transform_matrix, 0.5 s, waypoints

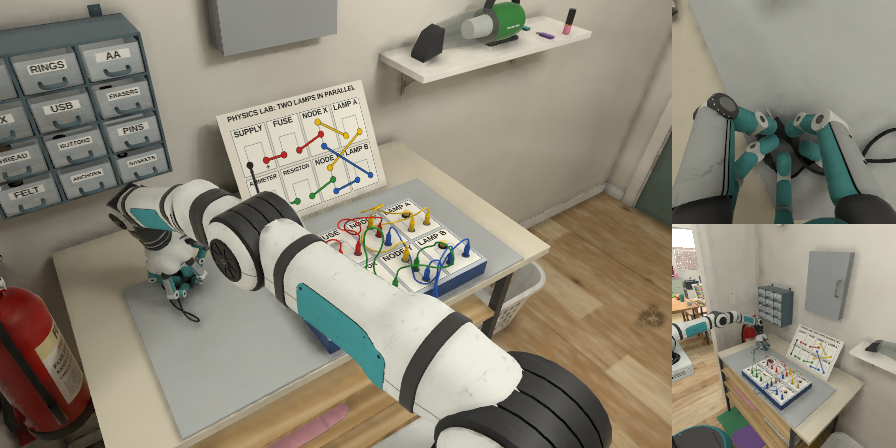R 790 124 19, 8 -28 -96, -28 92 -29, 36, tips 0 -26 133, 14 -4 140, 15 21 132, -15 21 133, -13 -4 140. Base. Camera -35 255 811, 66 -41 -63, -52 -85 1
matrix: -0.957 -0.279 0.082 0.790 -0.290 0.915 -0.280 0.124 0.003 -0.291 -0.957 0.019; gripper: 0.036; thumb: 0.000 -0.026 0.133; index: 0.014 -0.004 0.140; middle: 0.015 0.021 0.132; ring: -0.015 0.021 0.133; little: -0.013 -0.004 0.140
base: 0.000 0.000 0.000

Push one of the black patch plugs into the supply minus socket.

matrix: -0.957 -0.279 0.082 0.790 -0.290 0.915 -0.279 0.125 0.003 -0.291 -0.957 0.017; gripper: 0.037; index: 0.012 -0.003 0.140; middle: 0.015 0.022 0.133; little: -0.008 -0.003 0.137
